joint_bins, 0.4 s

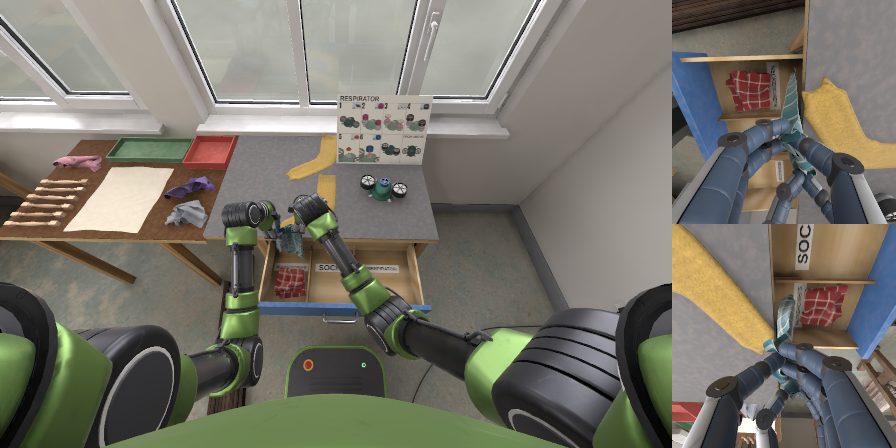R joints -36 18 91 -10 -64 -142, 554 142 876, 3 31 -95, -100 -8 -5, 0, tips 0 -8 144, 12 3 146, -12 4 147. L joints 4 2 113 14 -73 171, 536 210 866, 3 -12 -99, 99 -14 5, 0, tips 0 10 144, 12 -2 146, -12 -2 146. Torso joints 609. Base. Head 0 57. Camera 104 1 1601, 54 0 -84, 0 -100 0

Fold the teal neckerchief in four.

123 117 137 126 129 135 0 128 128 128 128 128 128 128 128 128 129 114 137 128 133 125 0 128 128 128 128 128 128 128 128 128 128 128 128 128 128 128
